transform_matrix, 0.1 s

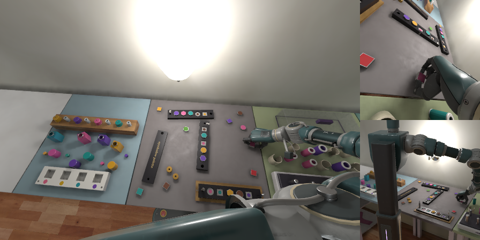R 346 -437 14, 0 1 -100, 52 85 0, 11, tips 18 29 106, 18 66 107, 7 44 66, -10 41 58, -21 40 53. Base. Camera 120 -19 750, 52 -9 -85, -17 -99 0
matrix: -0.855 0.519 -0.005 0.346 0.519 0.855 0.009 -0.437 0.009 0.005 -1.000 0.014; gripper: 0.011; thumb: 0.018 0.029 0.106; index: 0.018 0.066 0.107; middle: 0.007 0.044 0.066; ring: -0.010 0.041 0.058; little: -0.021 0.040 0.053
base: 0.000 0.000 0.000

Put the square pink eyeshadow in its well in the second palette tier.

matrix: -0.868 0.496 -0.006 0.352 0.496 0.868 0.010 -0.410 0.010 0.006 -1.000 0.045; gripper: 0.000; thumb: 0.018 0.034 0.104; index: 0.019 0.061 0.105; middle: 0.007 0.044 0.064; ring: -0.010 0.041 0.056; little: -0.021 0.040 0.052
